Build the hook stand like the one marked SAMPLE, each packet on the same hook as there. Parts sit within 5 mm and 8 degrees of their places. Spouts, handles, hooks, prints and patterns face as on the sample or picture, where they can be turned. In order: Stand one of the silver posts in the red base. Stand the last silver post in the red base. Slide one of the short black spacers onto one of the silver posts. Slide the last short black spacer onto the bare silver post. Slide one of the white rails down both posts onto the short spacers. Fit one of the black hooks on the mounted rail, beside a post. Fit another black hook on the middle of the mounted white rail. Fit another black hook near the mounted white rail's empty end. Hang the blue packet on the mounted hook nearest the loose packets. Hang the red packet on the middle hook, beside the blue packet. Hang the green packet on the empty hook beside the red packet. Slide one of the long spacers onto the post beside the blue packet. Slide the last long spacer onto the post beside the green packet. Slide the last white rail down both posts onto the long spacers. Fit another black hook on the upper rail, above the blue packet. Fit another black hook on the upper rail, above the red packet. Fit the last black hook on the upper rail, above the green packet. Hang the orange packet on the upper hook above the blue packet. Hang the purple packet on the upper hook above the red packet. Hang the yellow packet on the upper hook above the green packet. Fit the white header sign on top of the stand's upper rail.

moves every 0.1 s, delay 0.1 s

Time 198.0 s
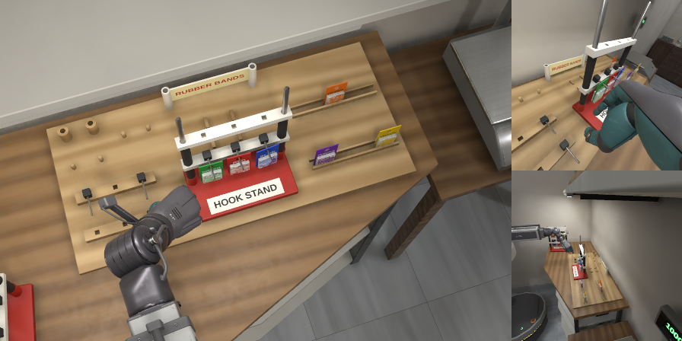C569 R457799350475591532579501561010t515527622i515568623m506537587r491531579l481532571e462753292

R484529494508515504500
R485529496509514505500
R486528497510513505500
R489523499510510504500
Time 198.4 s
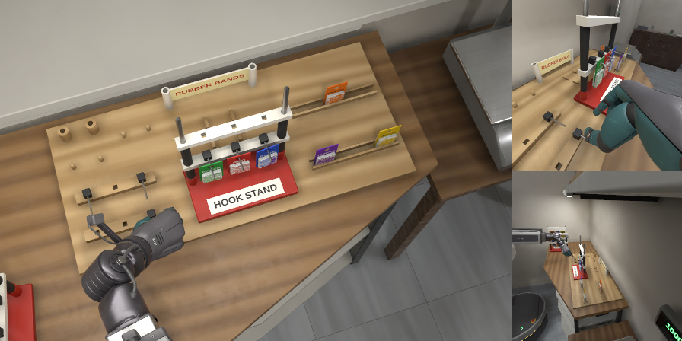C569 R451812348478584549591499542010t515527622i515568623m506537587r491531579l481532571e452767288

R492518501508508504500
R495516505505505503500
R497515509503502502500
R497513511
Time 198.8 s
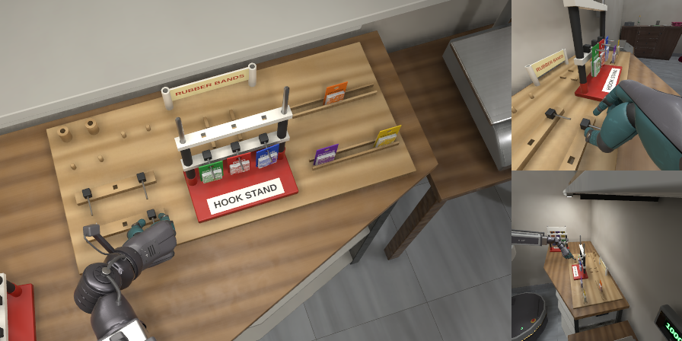C569 R447820349479577560595500532010t515527622i515568623m506537587r491531579l481532571e446777286

R497511510
R499506506
R500502502
hold
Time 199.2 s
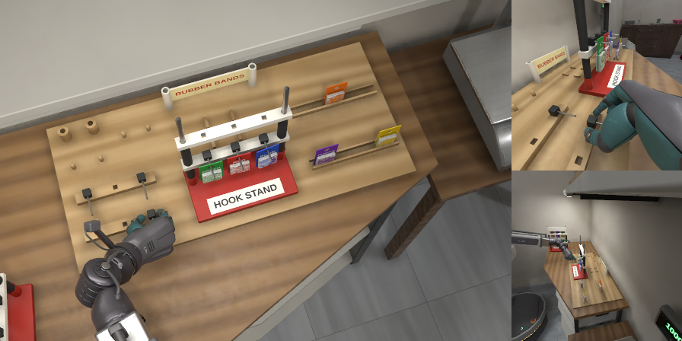C569 R446823352479577561595500532010t515527622i515568623m506537587r491531579l481532571e445781289

hold
R501500501500501500500t500503500
Rt500506500i500497500
Ri500493499
Rt500505500i500497500
Rt500503500i500497500
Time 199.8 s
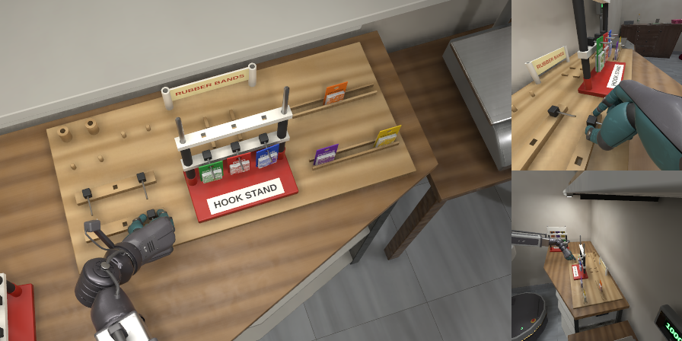C569 R446823352480577561595500532004t515532622i515566623m506537587r491531579l481532571e444781290

hold
Ri501497500
Rt500502499i500498500
Rt500506498i501494499m500499498r500500497l501500498
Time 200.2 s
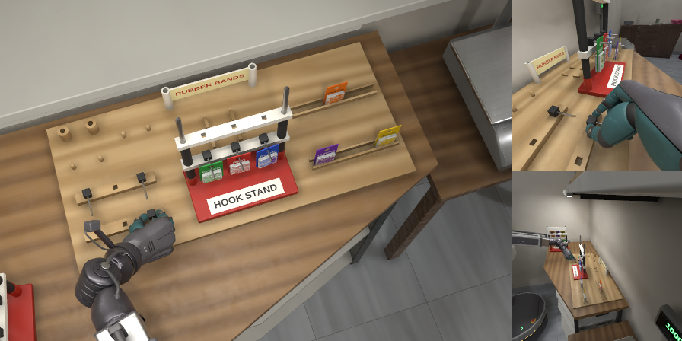C569 R446823352480577561595500532001t515534622i516563622m506537587r491531579l481532571e444781290

Rt501511496i501490498m500498496r500499496l502499496
Rt501512496i502489498m500498496r500499496
Rt502513495i502488497m500498496r500499496l502500496
Rm500498496r500499496l502500496
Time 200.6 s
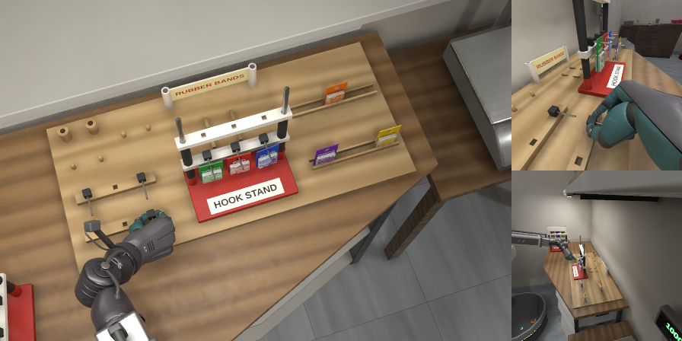C569 R446823352480577561595500532000t515535622i516561622m506535583r492530575l483531567e444781290

Rt501512496i501490497m500498496r500499496
Rt501510497i501491498m501499496r500499496l501499496
Rt501511496i501489497m501499496r500499496l500499496
R500499501t502512496i502488497m500499496r500499496
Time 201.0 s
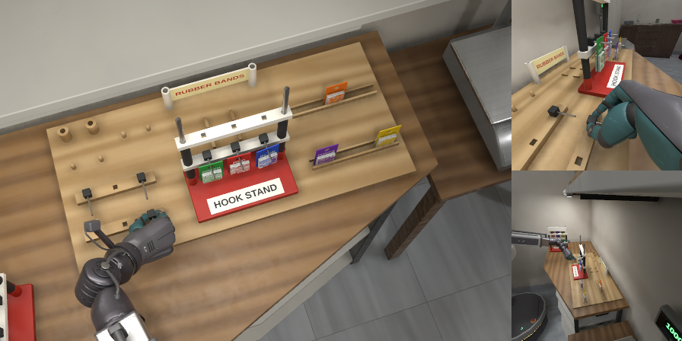C569 R446823352480577561595500532000t515536622i516562622m507533579r492529571l484531562e444781290

R500492501m500499496r500499496l500500497
R501483501m500499496r500499496
R505475502
R511470504m500500497r500500497l501501498
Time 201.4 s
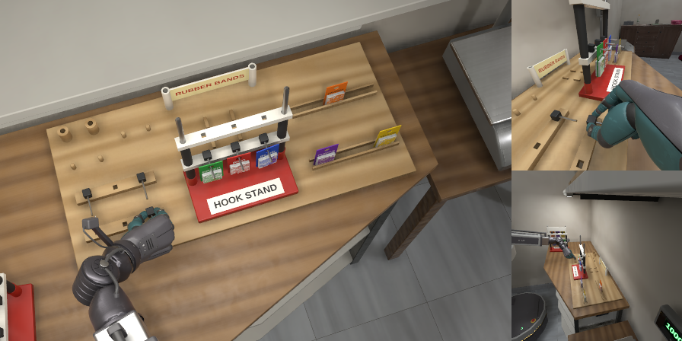C569 R447818352480577561595500532000t515536622i516562622m507532574r492528567l483530558e444778289

R519464507
R525459509
R529458510500501500500m500501498r500501498
R531459511
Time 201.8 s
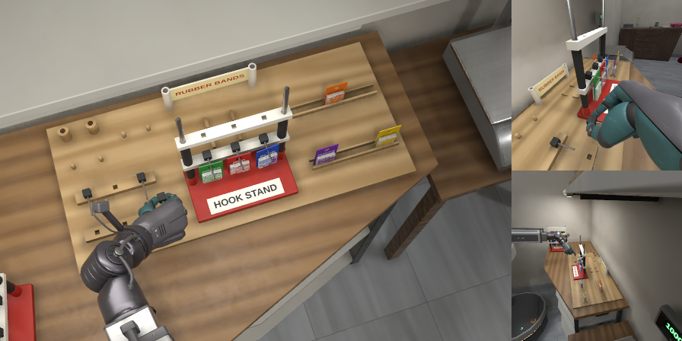C569 R455801355480577561595500532000t516536622i516562622m507532572r492528565l484531556e451765291

R532459511
R533460512500500500500
R533462513
R534462513500501500500
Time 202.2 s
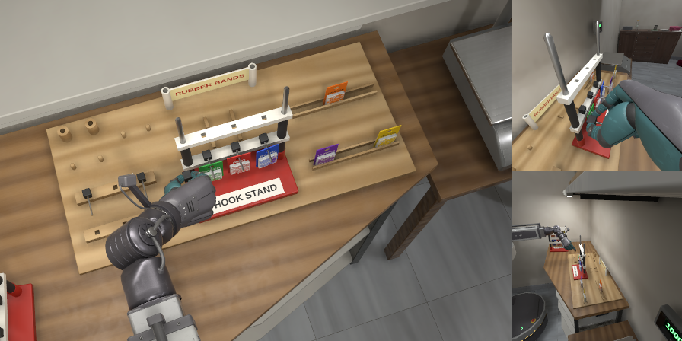C569 R470783360479577560595501531000t516536622i516562622m507533570r492529565l484531556e462750294

R535463514
R535464516
R536466518
R537470520
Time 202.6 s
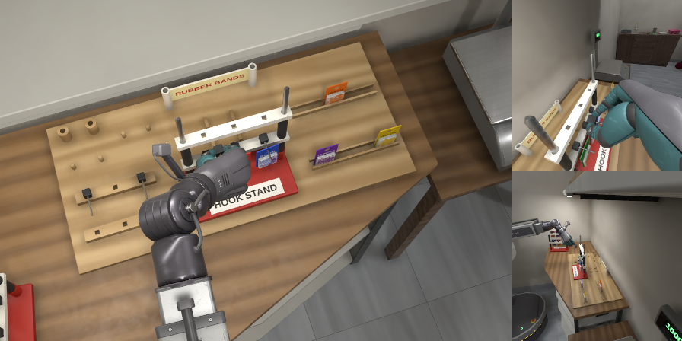C569 R485767366480578560595501531000t516536622i516562622m507533570r492529565l484531556e474737300

R538477524501500498500
R536485528502500498500
R527499528502500498500
R516512526502500498500
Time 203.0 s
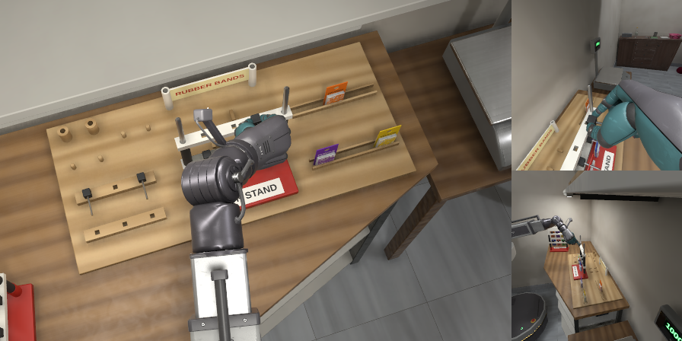C569 R501758377481577561595499531000t516536622i516562622m507533570r492529565l484531556e487728309

R505517519
R499515511
R498508505
hold
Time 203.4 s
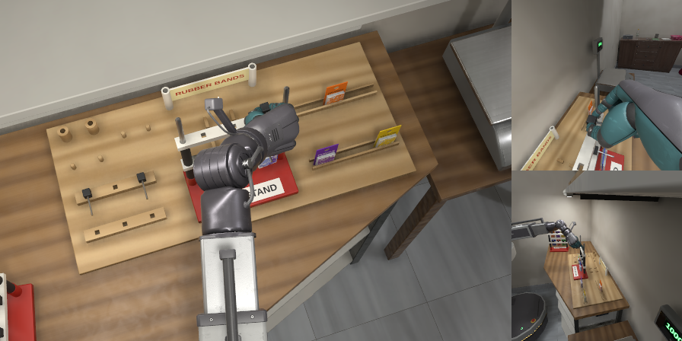C569 R503764384482577562595498531000t516536622i516562622m507533570r492529565l484531556e489733316

hold
hold
R500502500
R499504500500501500500
R499505500500502500500
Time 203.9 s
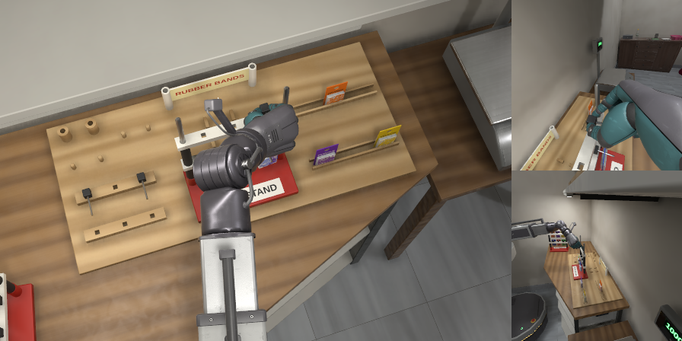C569 R503765383482576562595498531000t516536622i516562622m507533570r492529565l484531556e489734317

R499505500
R500505500
R500506500
R500506500
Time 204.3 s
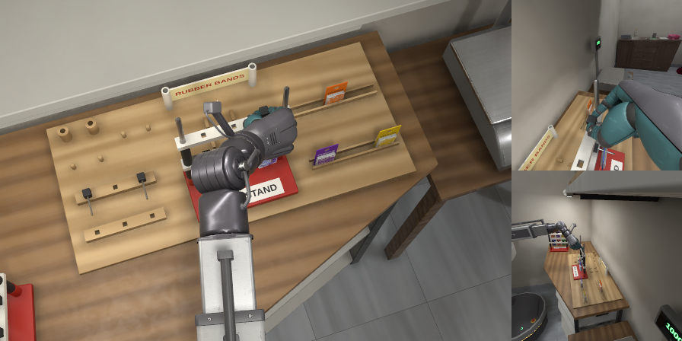C569 R503767383483576562596498529000t516536622i516562622m507533570r492529565l484531556e488736316

R500506501
R500506501
R500505501
R499504501
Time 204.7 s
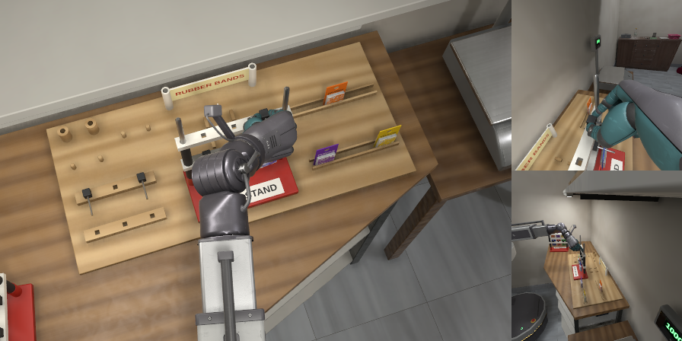C569 R503770383483576562596498529000t516536622i516562622m507533570r492529565l484531556e489738316

hold
hold
hold
Rt501506498i500494498
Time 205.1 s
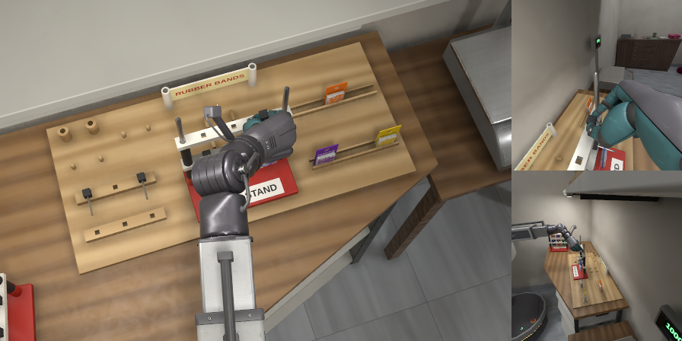C569 R503770383483576562596497529000t516536622i516562622m507533570r492529565l484531556e488739316

R500500500500501500500t501500500i500501500r500499500
Rt500499500r500499500
R500500501r500500499
Rt500499500i500501500r500501500
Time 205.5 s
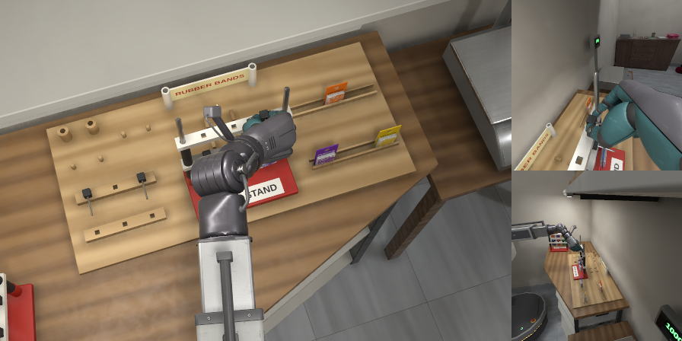C569 R503770383483576562596498528000t516534622i516564622m507533570r492528565l484531556e488739316

Rt500499500
Rt500495500i500504501
Rt500496500
Rt500495500m500500504r500500503l500499503
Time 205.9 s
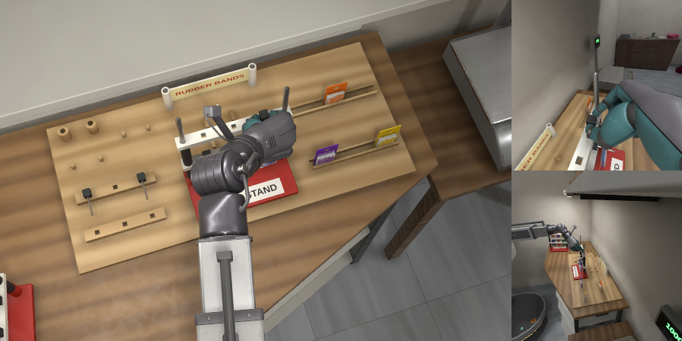C569 R503770383483576562596498528003t516532622i516566623m507533570r492529566l484531556e488739316

Ri499500500m500501505r499501507l499500505
Rt499498500m500502511r499501506l499501510
Ri499500500m500501506l499501507
Rm500501504r500502506l499501505
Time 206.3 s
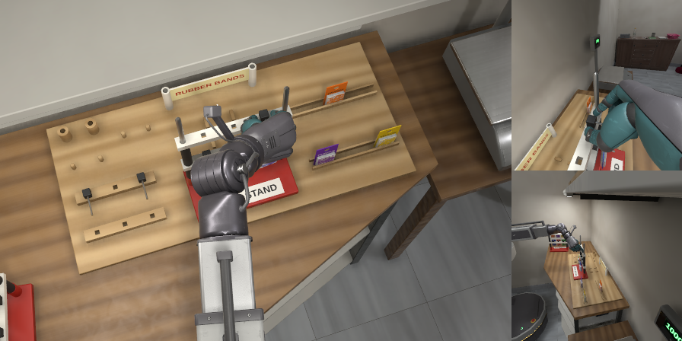C569 R503770383483576562596498528007t515528622i515567623m507534578r492530572l483531563e488739316

Rm499502507r500501504
Rl500501502
Rr500500502l500501505
hold
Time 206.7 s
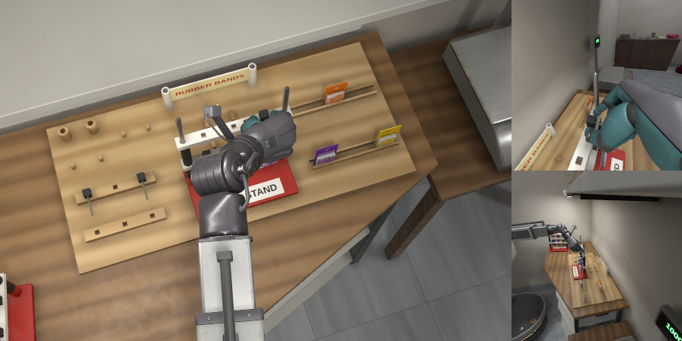C569 R503770383483576562596497528009t515528622i515567623m506536585r492531576l482532566e488739316

R501497498t500499500
R502490492l500500501
R501484486m500500501l500500501
R499483481
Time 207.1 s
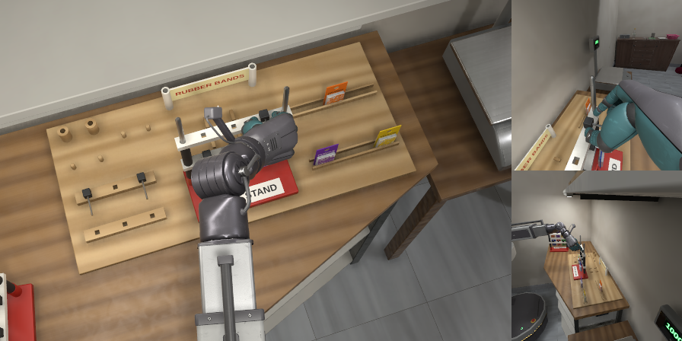C569 R504767381483576563596497528010t515527622i515567623m506536586r492531578l482533570e489737315

R490487477499499501500
R476496472
R466506472500499501500
R461517477
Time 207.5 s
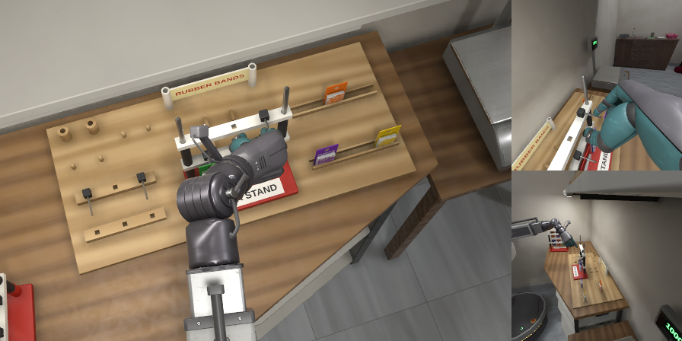C569 R497763369482576562596499529010t515527622i515568623m506536587r492531578l482532570e485733305

R459526483500498500500
R459531489
R461533493499499501500
R462534496
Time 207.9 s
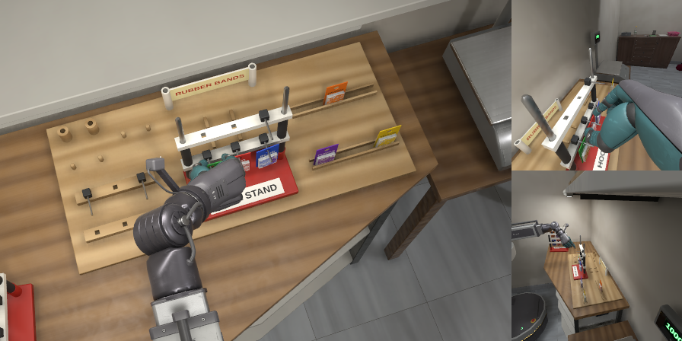C569 R479775362481576562595498531010t515527622i515568623m506536587r492531578l482532570e472742296

R463535499
R464537501499499501500
R465538502
R466537504
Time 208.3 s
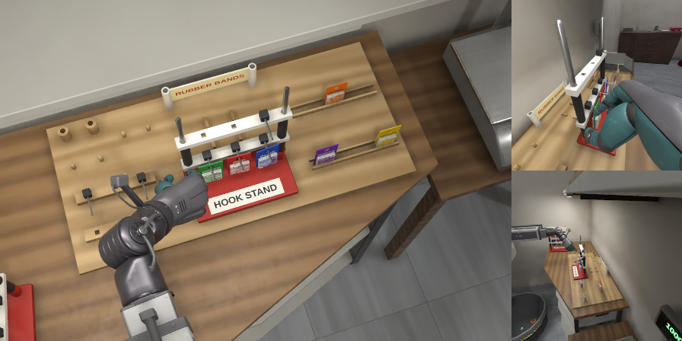C569 R462791361480576562595500531010t515527622i515568623m506536587r492531578l482532570e459754296

R467538506
R468539508
R470538511
R475534513
